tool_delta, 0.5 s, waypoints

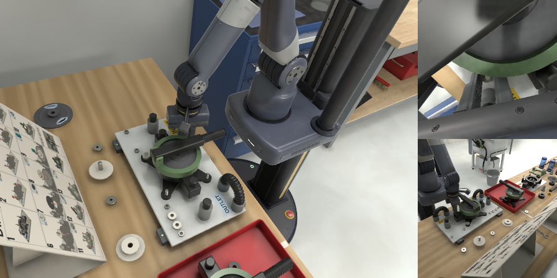R 22 712 638, 1 100 0, -98 1 -21, 20. Base. Camera 740, 10 74 67, 99 -13 0

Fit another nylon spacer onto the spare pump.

R500501505500500500495 B500500500
